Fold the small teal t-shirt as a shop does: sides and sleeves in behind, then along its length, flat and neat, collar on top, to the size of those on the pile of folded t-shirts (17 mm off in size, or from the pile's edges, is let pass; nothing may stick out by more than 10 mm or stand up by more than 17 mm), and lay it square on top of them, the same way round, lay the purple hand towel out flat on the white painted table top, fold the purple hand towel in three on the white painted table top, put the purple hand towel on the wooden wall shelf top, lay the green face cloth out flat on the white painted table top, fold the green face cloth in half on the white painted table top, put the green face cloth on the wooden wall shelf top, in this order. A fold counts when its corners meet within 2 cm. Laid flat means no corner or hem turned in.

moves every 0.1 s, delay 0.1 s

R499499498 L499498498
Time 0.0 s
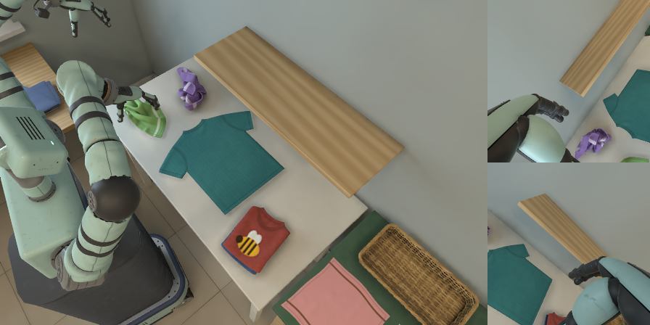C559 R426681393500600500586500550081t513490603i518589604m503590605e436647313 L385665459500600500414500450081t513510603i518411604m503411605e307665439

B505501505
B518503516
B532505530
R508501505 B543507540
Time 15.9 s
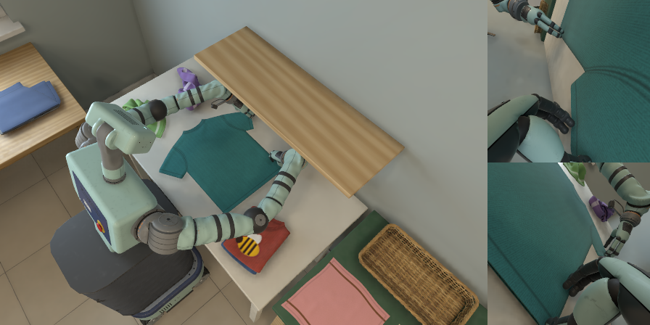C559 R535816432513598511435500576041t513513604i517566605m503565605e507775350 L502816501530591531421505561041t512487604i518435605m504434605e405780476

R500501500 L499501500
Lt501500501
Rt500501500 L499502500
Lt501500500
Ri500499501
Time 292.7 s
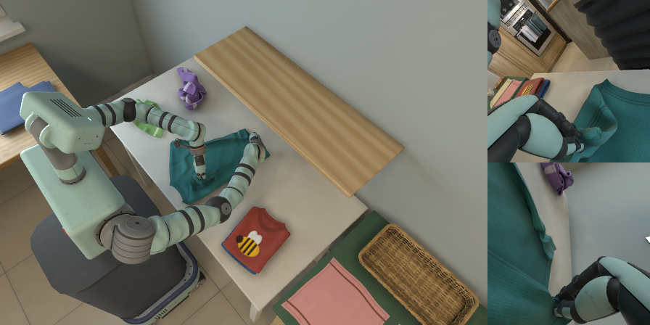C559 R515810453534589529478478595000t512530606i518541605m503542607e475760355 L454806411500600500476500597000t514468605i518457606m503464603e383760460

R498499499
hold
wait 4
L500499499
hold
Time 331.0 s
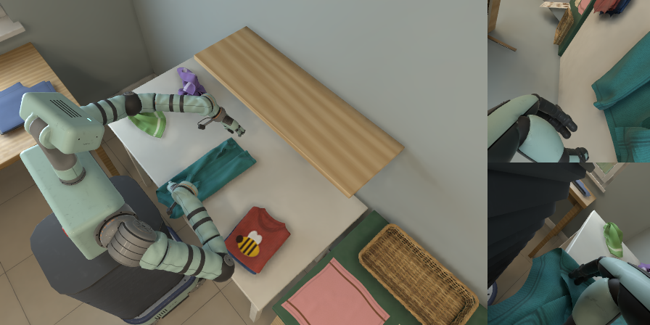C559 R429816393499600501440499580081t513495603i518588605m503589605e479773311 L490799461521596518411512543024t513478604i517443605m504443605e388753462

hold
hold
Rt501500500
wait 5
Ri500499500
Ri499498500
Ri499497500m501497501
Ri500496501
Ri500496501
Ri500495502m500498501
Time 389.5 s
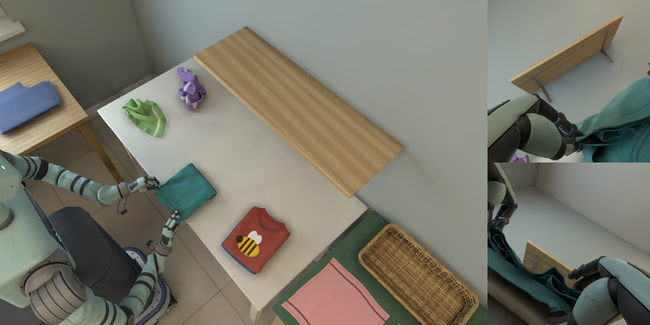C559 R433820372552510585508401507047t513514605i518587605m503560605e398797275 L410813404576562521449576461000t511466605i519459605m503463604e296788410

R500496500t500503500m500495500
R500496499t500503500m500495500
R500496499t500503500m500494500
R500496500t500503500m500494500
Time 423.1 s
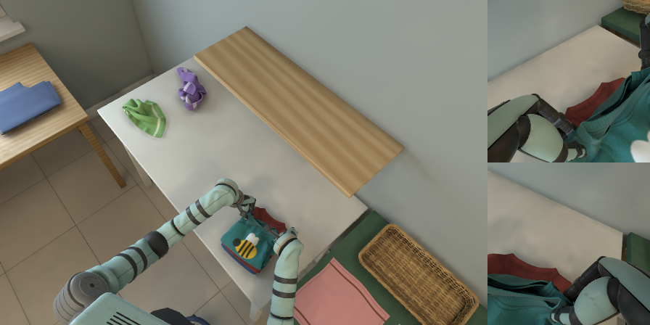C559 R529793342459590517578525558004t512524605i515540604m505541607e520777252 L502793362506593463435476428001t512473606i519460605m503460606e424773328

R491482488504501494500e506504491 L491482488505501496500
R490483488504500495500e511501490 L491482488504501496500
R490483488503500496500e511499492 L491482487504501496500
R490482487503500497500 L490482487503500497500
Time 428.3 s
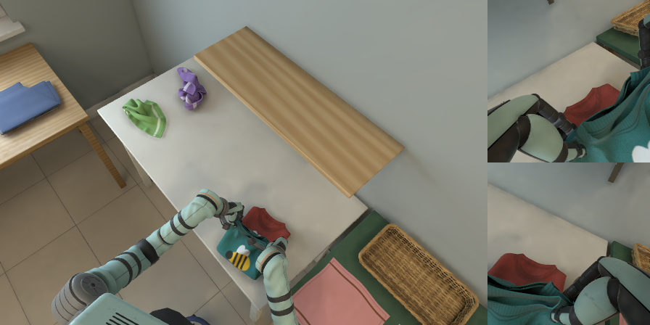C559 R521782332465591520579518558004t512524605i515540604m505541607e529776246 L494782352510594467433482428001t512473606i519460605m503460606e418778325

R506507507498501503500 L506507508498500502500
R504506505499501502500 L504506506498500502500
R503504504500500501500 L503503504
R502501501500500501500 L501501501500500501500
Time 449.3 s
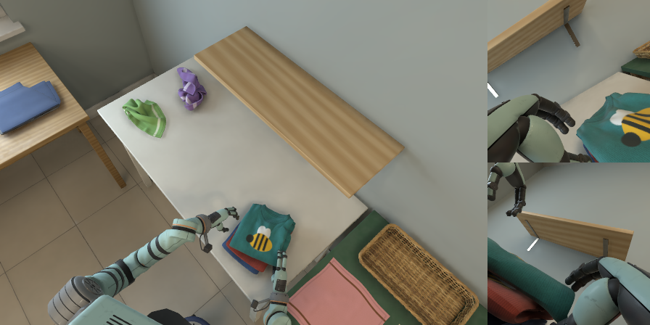C559 R528805325501550587524416548059t513504605i517575605m503575605e504798207 L487782351542591504440531426040t512487605i518434605m504435605e397791311

R497492497
R495491496
hold
hold
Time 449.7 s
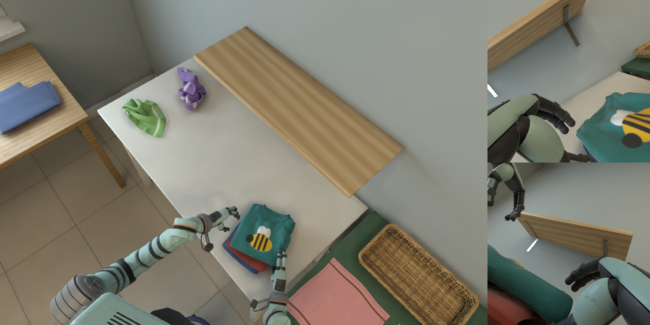C559 R527803324501550587524416548059t513504605i517575605m503575605e505797205 L487782351542591504440531426040t512487605i518434605m504435605e397791311

hold
hold
R500498499498501500500t500496500i500504500m501504500
R500498498496503501500t500491500i500508500m501509500
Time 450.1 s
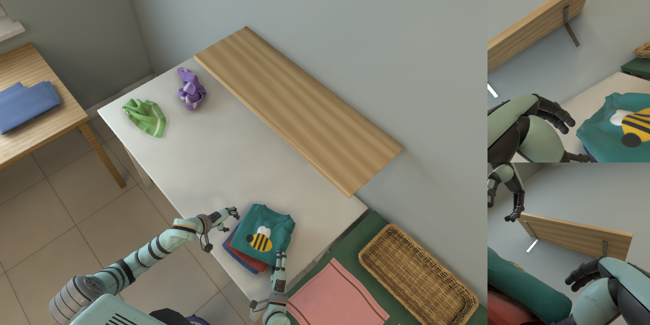C559 R527803324501550586524416549059t513504605i517576605m503575605e506797204 L487782351542591504440531426040t512487605i518434605m504435605e397791311

R500498498495504501500
R501498499493505501500m500505500
R502499500492505502500
R501500502492504502500
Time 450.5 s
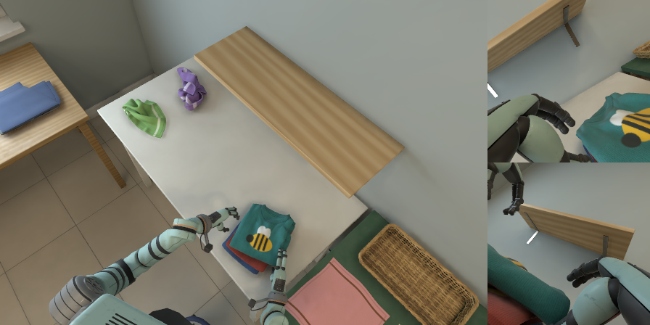C559 R528803324506558581529421554076t513495605i517583605m504584605e514795203 L487782351542591504440531426040t512487605i518434605m504435605e397791311

R502502504492502503500
R503504506493501503500
R504503508496500502500
R504500509
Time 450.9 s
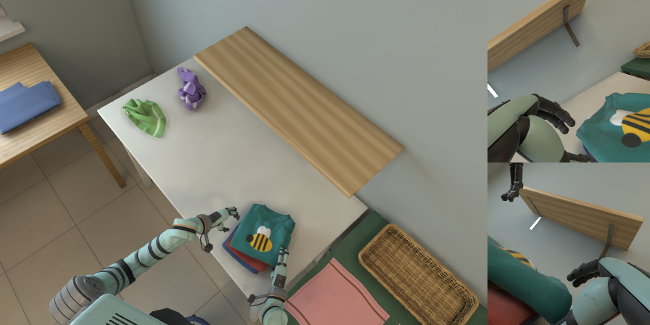C559 R529805326505567574534429561077t513495605i517584605m504584605e523792206 L487782351542591504440531426040t512487605i518434605m504435605e397791311

R504498510
R504497510
R504497509
R503496508
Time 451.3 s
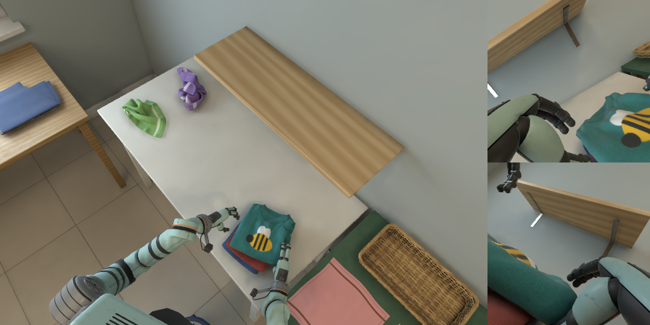C559 R531805331505567574534429562077t513495605i517584605m504584605e525791211 L487782351542591504440531426040t512487605i518434605m504435605e397791311

R501494504502500499500
R500492500504500497500
R499489498505500497500e486507499
R498487497505500497500
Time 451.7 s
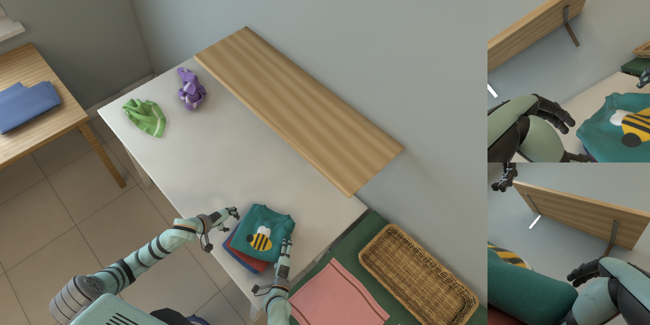C559 R532802333506564576532426559077t513495605i517584605m504584605e522792211 L487782351542591504440531426040t512487605i518434605m504435605e397791311

R498487498505501497500
R498487498505501497500
R498487498505500497500
R498488499505500498500
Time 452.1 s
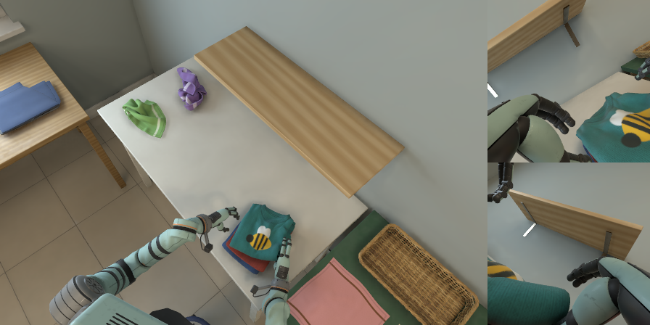C559 R531797332510558581529421553077t513495605i517584605m504584605e518794211 L487782351542591504440531426040t512487605i518434605m504435605e397791311

R499489499505500498500
R498490499505500497500
R499491499504500498500
R499493499502500499500
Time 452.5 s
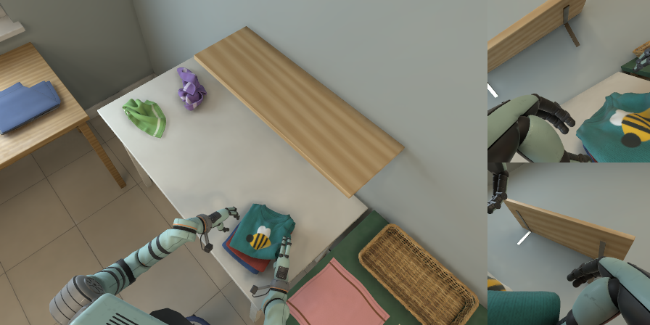C559 R531793332511552585526416548077t513495605i517584605m504584605e513795211 L487782351542591504440531426040t512487605i518434605m504435605e397791311

hold
hold
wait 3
R499498500
hold
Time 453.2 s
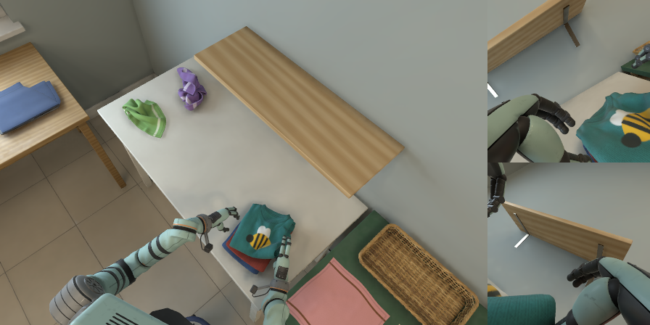C559 R531792332512551585526416547077t513495605i517584605m504584605e513795211 L487782351542591504440531426040t512487605i518434605m504435605e397791311

hold
hold
R499500499t500504500i500495500m500496500
R499501499501500499500
R498501498m500496500
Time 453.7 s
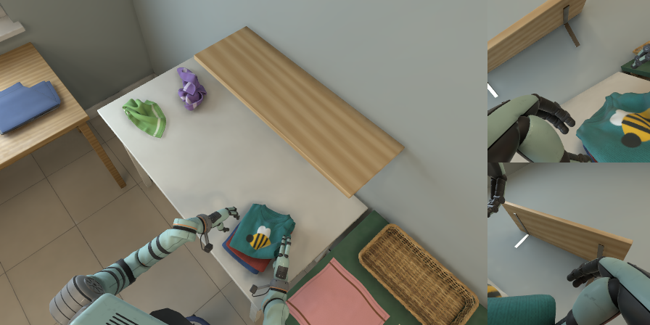C559 R531792332512551585525415547072t513497605i517581606m504582605e511796211 L487782351542591504440531426040t512487605i518434605m504435605e397791311

R497500498500499499500t500503500i500496500m500495500
R498500498t500503500i500496500
R499501498t500503500i500496500m500495500
R499501498500500499500t500503500i500496500m500495500
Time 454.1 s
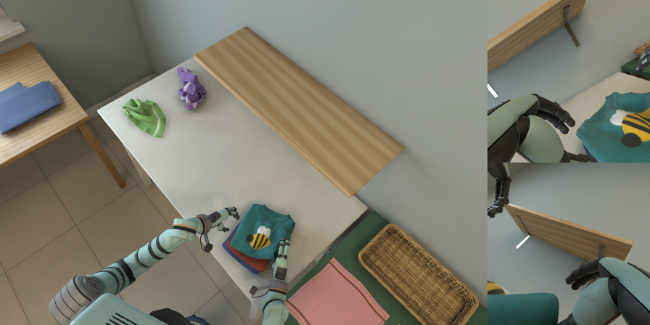C559 R530793332512550586524415547063t513500605i517576605m504577605e510796211 L487782351542591504440531426040t512487605i518434605m504435605e397791311

R499501498t500503500i500496500m500495500
R498501498500499499500t500503500i500496500m500495500
R498501498i500496500m500495500
R499501497t500503500i500496500m500495500
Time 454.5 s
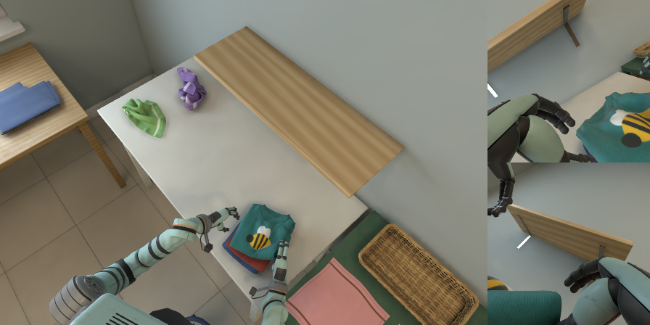C559 R530794331512550586522415547055t513504605i517571605m504571606e509796210 L487782351542591504440531426040t512487605i518434605m504435605e397791311

R499501498500500499500i500495500m500495500
R498501498t500503500i500495500m500495500
R498501498500499499500t500503500i500495500m500495500
R499500498t500503500i500495500m500494500
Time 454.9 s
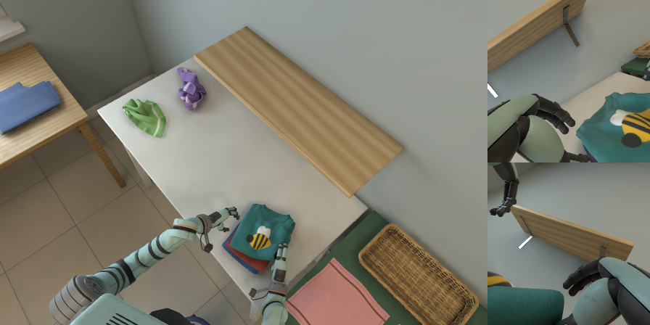C559 R529795330512550586521414547046t513506605i517565605m504565606e508797210 L487782351542591504440531426040t512487605i518434605m504435605e397791311

R499501498t500504500i500495500m500494500
R498501498500500499500i500494500m500494500
R498501498t500504500i501494500m500494500
R499501498t500505500i501494500m500494500
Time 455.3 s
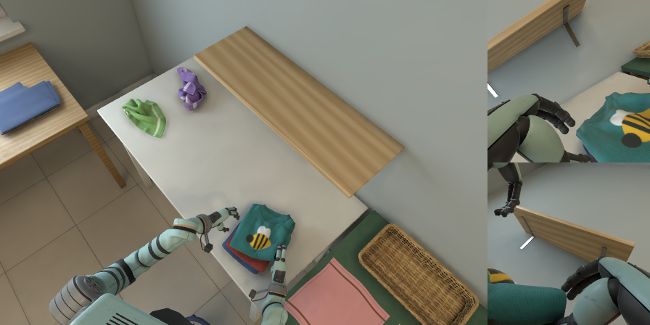C559 R529796330512550586520414547036t513510605i517559606m504557606e506797210 L487782351542591504440531426040t512487605i518434605m504435605e397791311

R499501498500499499500t500505500i500494500m500494500
R499501497t500506500i500494500m500494500
R499501497t500507500i500494500m500494500
R499500498500500499500t500507500i500494500m500494500
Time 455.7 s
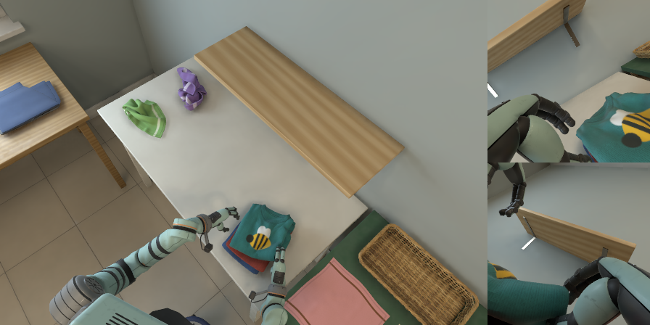C559 R528797329512550586519414548023t513516605i518552606m504550606e505797209 L487782351542591504440531426040t512487605i518434605m504435605e397791311

R498500498t500507500i500494500m500494500
R498501498499499499500t500507500i500494500m500494500
R499501498t500507499i500493499m500494499
Rt500508499i500493498m500494499
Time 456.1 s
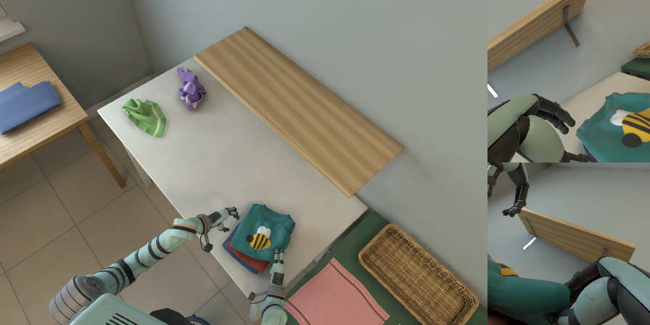C559 R528798329512551585517414549008t513524605i518546606m504543606e505797208 L487782351542591504440531426040t512487605i518434605m504435605e397791311

Rt500507499i500494498
hold
Rt500506500
Rt500507500
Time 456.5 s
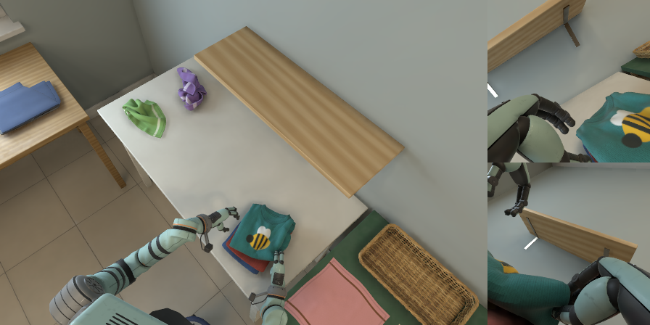C559 R528798329512551585517414549000t513528605i519542605m504539605e505797208 L487782351542591504440531426040t512487605i518434605m504435605e397791311

Rt500506498i499497499m500498499
Rt501513496i498492497m500495498
Rt502519493i498488495m500493497
Rt502519493i498488495
Rt502520493i498488495
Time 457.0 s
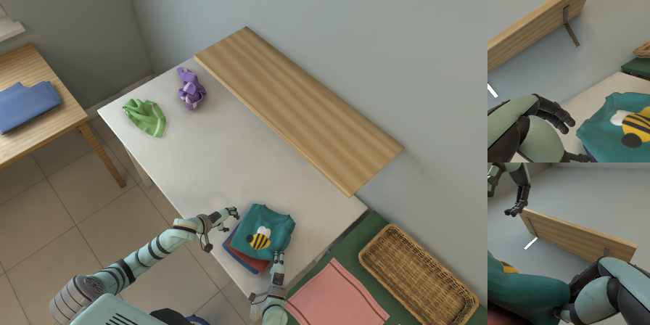C559 R528798329512551585517414549000t512530605i520541605m503538605e505797208 L487782351542591504440531426040t512487605i518434605m504435605e397791311

Rm502495497
hold
Ri501488495
hold
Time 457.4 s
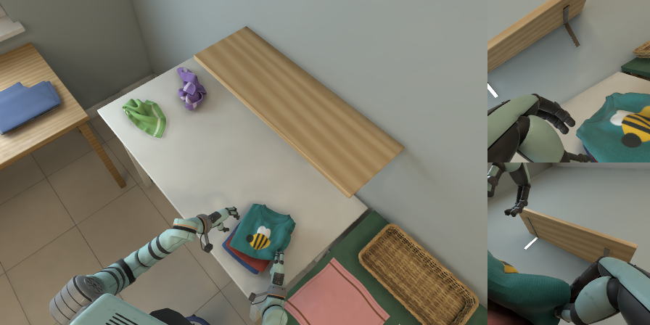C559 R528798329512551585517414549000t512529605i514541605m505538606e505797208 L487782351542591504440531426040t512487605i518434605m504435605e397791311

hold
hold
L501500497500499501500t500497500i500502500m500502500
L504502494500498503500t500491500i500508500m500507500
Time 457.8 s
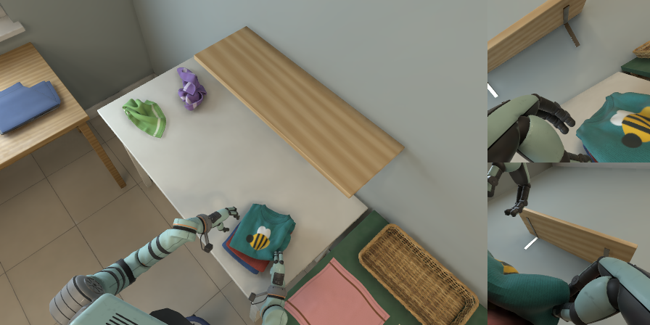C559 R528798329512551585517414549000t513529605i519540605m506539606e505797208 L487782351541591504440531426040t512487605i518434605m504435605e398791310

L506504491499498505500t500488500i500512500m500512500
L507506489499497506500t500497500i500501500m500501500
L507507490499496506500t501492498i499504499m500502499
L508508490498496506500t500497500i500504500m500504500e511498500
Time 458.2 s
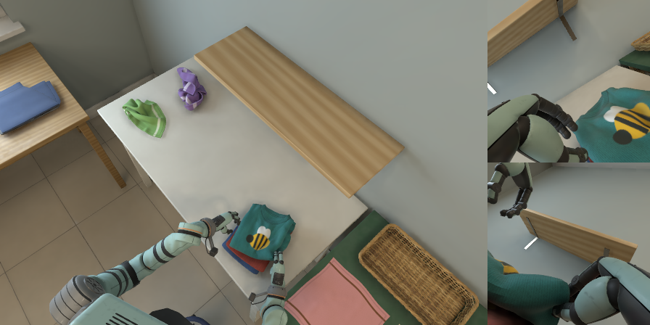C559 R528799329512551585517414549000t513529605i519540605m506539606e505797208 L490785348534594505441525423024t512478605i518442606m504442605e404792308

L507510491498496507500t501496499i500505499m500503499e508496506
L505511492499496507500t501493498i500507498m500504499e508498503
L504511493499496506500t500499500i500502500m500503500e507498503
L504511494499496506500t500498500i500502500m500501500e505496506
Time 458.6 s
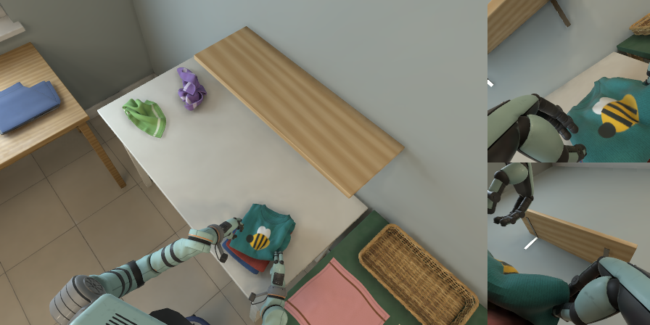C559 R528799329512551585517414549000t513529605i519540605m506539606e505797208 L493791344524597504444518419012t513472603i518448604m504446604e407791309

L503511495499497505500t499504501i500498501m500500501e505497503
L502512495499497505500t500499500i500501500m500501500e506500499
L501510496499498504500t500493498i500504499m500503499e504500500
L501506498499499503500t500499500i500501500m500501500e502498503
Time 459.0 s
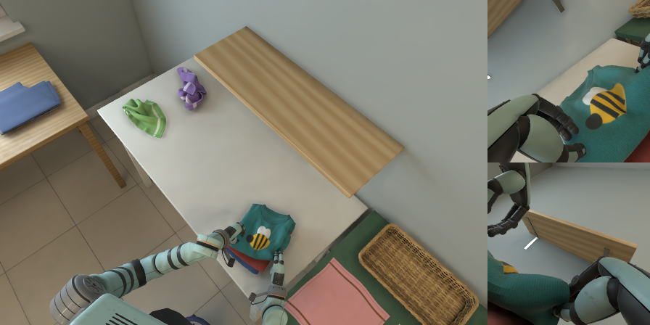C559 R528799328512551585517414549000t513529605i519540605m506539606e505797208 L494797342516599504447512416013t513473604i518448605m504447605e409790310

L500502499t500503501i500498501e501498503
L499500500500499500500e500499502
hold
L500498499
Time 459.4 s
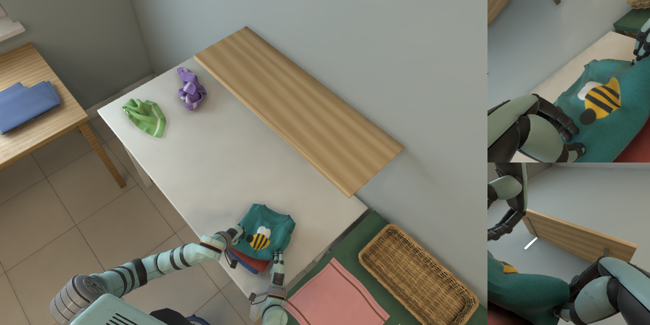C559 R528799329512551585517414549000t513529605i519540605m506539606e505797208 L494798342514599503448510415013t513473604i518448605m504448605e409790311

hold
hold
L499498500
hold
hold
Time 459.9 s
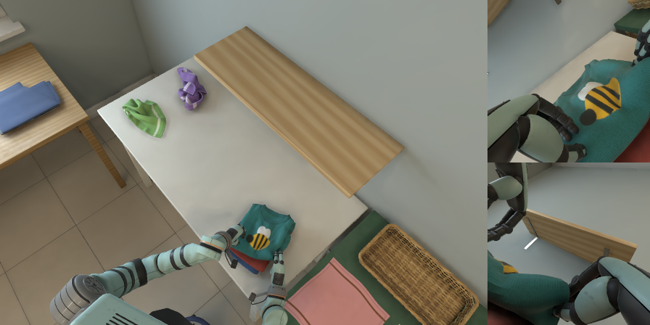C559 R528799329512551585517414549000t513529605i519540605m506539606e505797208 L494798342514599503448510415014t513474604i518447606m504448605e409790311

hold
L499500499
L499502499
L499504500
L500505500
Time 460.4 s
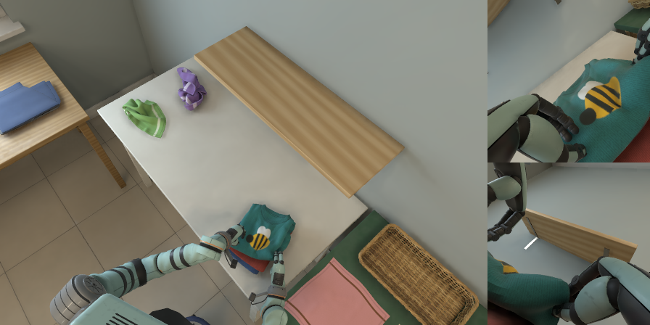C559 R528798329512551585517414549000t513529605i519540605m506539606e505797208 L494799342514599503448511415014t513474604i518447606m504448605e408790311

L500506499
L499506499
L499506499500501500500
L499506499
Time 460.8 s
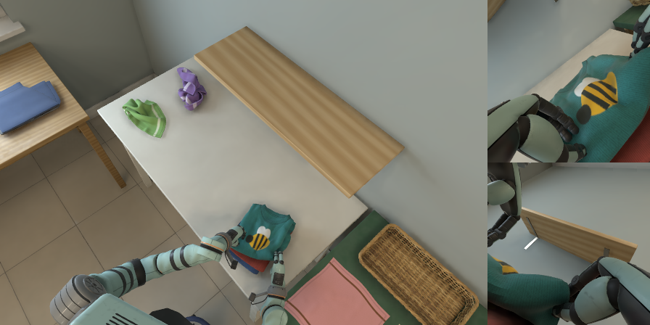C559 R528798329512551585517414549000t513529605i519540605m506539606e505797208 L494802342514599503448511415014t513474604i518447606m504448605e407790311

L499504499
L499503499
Lt499501500
hold
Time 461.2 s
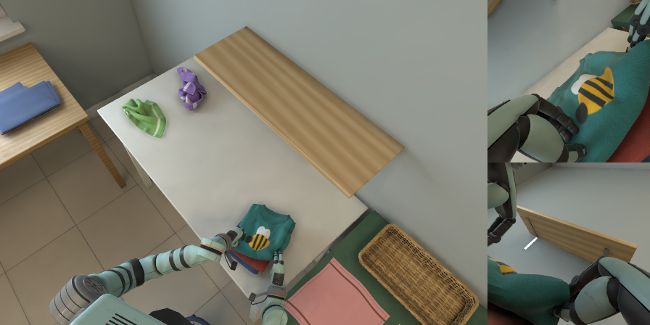C559 R528798328512551585517414549000t513529605i519540605m506539606e505797208 L494804342514599503447511416013t513473604i518447606m504447605e406790311

hold
Lm500500501
Lt499502501
hold
Li500500499
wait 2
R500500499499500501500 L499501500
R500501498497501502500 Lt499503500
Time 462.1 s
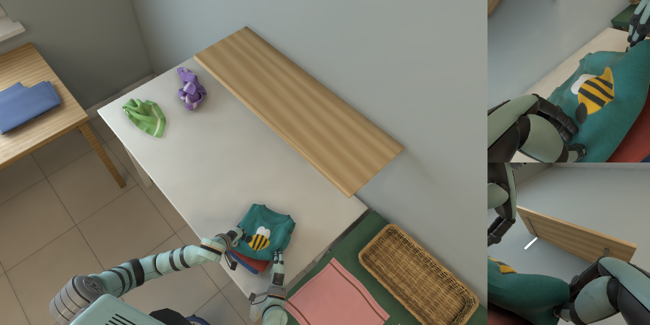C559 R528799328511551585518415549000t513529605i519540605m506539606e506797208 L494804342514599503447511416014t513473605i518447605m504448606e406790311

R501502496495502502500 L498501500500501500500i500500501m499499500
R500503496494502503500 L497501500500502500500
R498504496493502504500 L496501500500503500500
R497504496493502504500 L495501501500503500500t498503501m500500499
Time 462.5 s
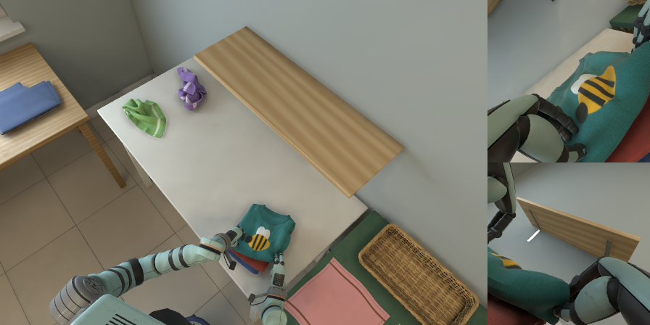C559 R528801327511559580523420556000t513529605i519540605m506539606e516794205 L493804342515599503445511417014t514473604i518447606m503447605e405790311

R495504497494502503500 L494501501500503500500
R493502498496503502500 L494501501500503500500
R493501498496503502500 L495501501500502500500t497504501
R494500498 L495500501500502500500t496505501
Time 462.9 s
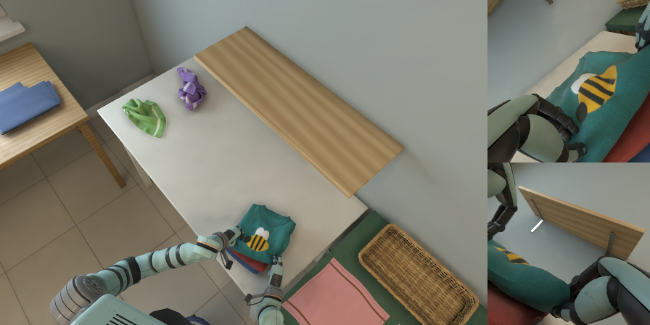C559 R526803325512565575529426560000t513529605i519540605m506539606e520793205 L492804343515599502442511419013t514472604i518447606m503447604e402790312

Li500501499
R498499500499500500500 Lt496505501m501500501
L499501500
Lt496505501
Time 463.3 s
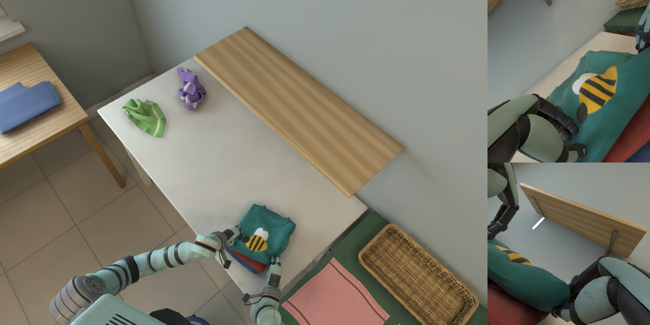C559 R525803325512566574529427561000t513529605i519540605m506539606e521793205 L491804343515599502441511420014t513474605i518448605m504448605e402789313

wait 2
L498500500i500500501
L498499500m499499501
R499499499 L498498500
R498499499500501500500e494502500 L497497500501501501500
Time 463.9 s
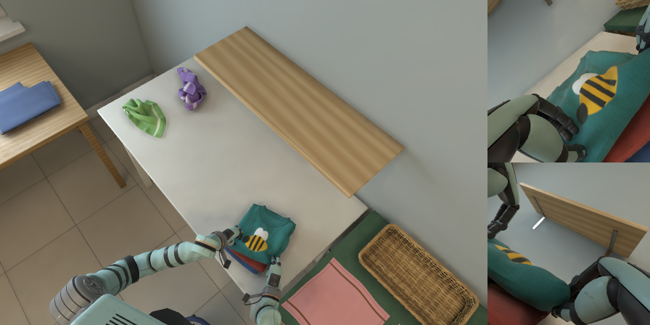C559 R525803325512566574529427561000t513529605i519540605m506539606e521793205 L491804343515599502441510420015t512475605i518448606m503447606e402789313

R498498499e492503500 L497498500t497504500
R497498498500502500500e493503500 L497499500500501500500t498503500
R497499498 L497499500500502500500m500500499
R496499498500502500500 L497499500500502500500t500500499
